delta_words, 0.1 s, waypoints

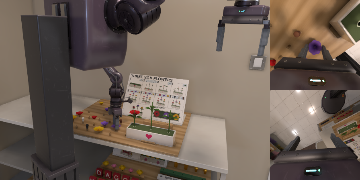R 313 64 660, 0 100 0, -70 0 71, 110. L -96 578 1174, -1 100 0, 31 0 -95, 48. Base. Camera 622, 1 29 96, 100 -3 0

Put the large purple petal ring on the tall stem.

R right 0 tipaway 0 L right 1 up 14 tipaway 0 B500500501
